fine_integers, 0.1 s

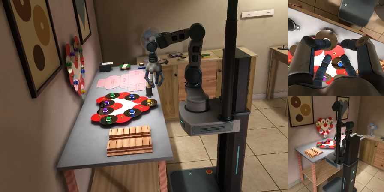R 298 -218 177, 0 0 -100, 43 90 0, 42, tips 0 -30 157, 30 0 158, 0 31 158, -31 0 158. Base. Camera 390 1329 793, -1 -91 -41, -100 5 -9
29781,-21847,17716,6959,30622,43,4205,0,-3023,15709,3023,0,15757,0,3082,15805,-3057,0,15776,0,0,0

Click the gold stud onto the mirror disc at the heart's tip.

done
